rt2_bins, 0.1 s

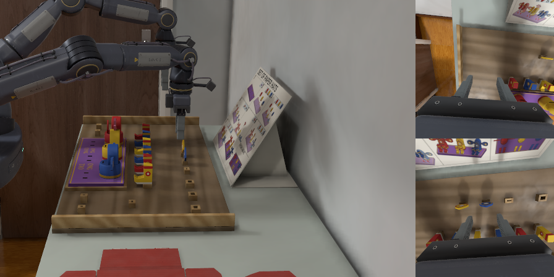R 645 11 110, -1 0 -100, 0 -100 0, 55. L 612 324 184, 0 0 -100, 0 -100 0, 55. Base. Camera 515 -1694 631, 12 95 -30, 99 -11 4

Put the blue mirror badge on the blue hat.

0 130 127 115 128 128 128 128 128 128 128 128 128 128 128 128 128 128
